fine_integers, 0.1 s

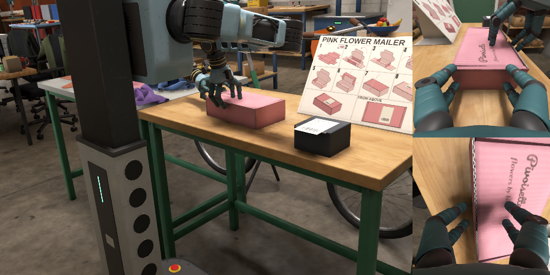R 380 19 896, 20 -2 -98, 98 -6 21, 62, tips 18 -31 132, 19 47 131, -19 48 131, -19 -31 131. L 467 141 885, -8 -94 -33, -100 9 0, 83, tips 19 49 131, 19 -50 131, -19 -49 132, -19 49 132. Base. Camera -612 -980 1282, 62 70 -35, 73 -68 -7
38002,1870,89576,21736,20383,2057,6183,1834,-3067,13151,1857,4736,13081,-1857,4792,13131,-1857,-3105,13140,46739,14084,88548,13799,-15061,9784,8257,1881,4919,13102,1857,-4958,13116,-1857,-4947,13164,-1857,4920,13167,0,0,0

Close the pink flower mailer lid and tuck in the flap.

37783,1902,91425,21799,20455,1938,5738,1834,-3089,13154,1857,4236,13081,-1857,4266,13133,-1857,-3143,13144,46891,14027,87872,13960,-15175,9867,6768,1583,3938,13195,1857,-4558,13116,-1857,-4984,13160,-1857,4956,13163,-12,-2,0
